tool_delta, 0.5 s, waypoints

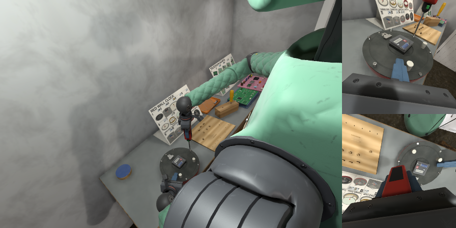R -7 683 691, -1 100 0, -21 0 -98, 42. L -106 835 514, 19 40 90, 98 0 -21, 0. Base. Camera 888, -10 60 79, 99 16 0

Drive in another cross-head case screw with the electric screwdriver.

R501500511500500500490 L491501504500497500500 B500500500
